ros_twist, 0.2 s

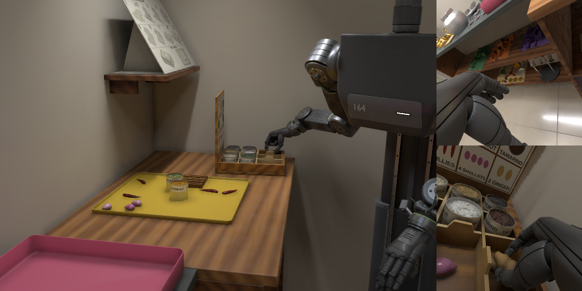R -196 -652 50, 30 -14 -94, 21 -96 21, 9, tips 13 26 104, 13 58 105, 5 37 55, -8 35 49, -18 34 44. L 266 149 4, 0 0 -100, -98 18 0, 81, tips 13 10 103, 18 -89 104, 3 -90 105, -11 -90 102, -24 -88 86. Base. Camera 1141 583 521, -63 -74 -24, -76 65 0

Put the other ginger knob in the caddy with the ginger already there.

right_twist: {linear: {x: -0.002, y: 0.000, z: -0.034}, angular: {x: 0.00, y: 0.00, z: 0.00}}
right_gripper: {position: 0.000}
right_thumb: {thumb_x: 0.000, thumb_y: 0.000, thumb_z: 0.000}
right_index: {index_x: 0.000, index_y: 0.000, index_z: 0.000}
right_middle: {middle_x: 0.000, middle_y: 0.000, middle_z: 0.000}
right_ring: {ring_x: 0.000, ring_y: 0.000, ring_z: 0.000}
right_little: {little_x: 0.000, little_y: 0.000, little_z: 0.000}
left_twist: {linear: {x: 0.000, y: 0.000, z: 0.000}, angular: {x: 0.00, y: 0.00, z: 0.00}}
left_gripper: {position: 0.081}
left_thumb: {thumb_x: 0.000, thumb_y: 0.000, thumb_z: 0.000}
left_index: {index_x: 0.000, index_y: 0.000, index_z: 0.000}
left_middle: {middle_x: 0.000, middle_y: 0.000, middle_z: 0.000}
left_ring: {ring_x: 0.000, ring_y: 0.000, ring_z: 0.000}
left_little: {little_x: 0.000, little_y: 0.000, little_z: 0.000}
cmd_vel: {linear: {x: 0.000, y: 0.000}, angular: {z: 0.00}}
